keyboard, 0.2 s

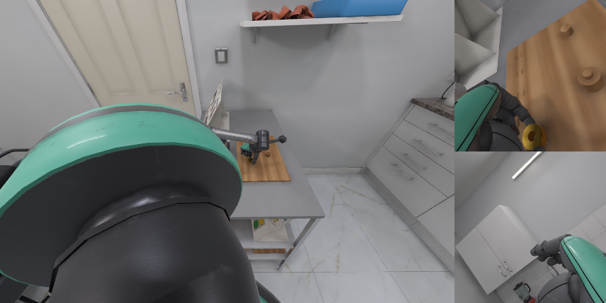R 554 -74 -81, 48 -4 88, 80 -40 -45, 96, tips 15 -12 123, 21 106 124, 4 106 125, -13 107 122, -28 104 102. L 108 537 563, -1 100 -1, 25 0 -97, 15, tips 15 -26 124, 15 -67 125, 7 -44 70, -10 -40 62, -21 -39 56. Base. Head 63 40. Camera 568, -2 65 76, 100 3 0

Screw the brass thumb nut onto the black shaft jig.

L> r30 w2 x15 middle 0 0 -1 ring 0 0 -1
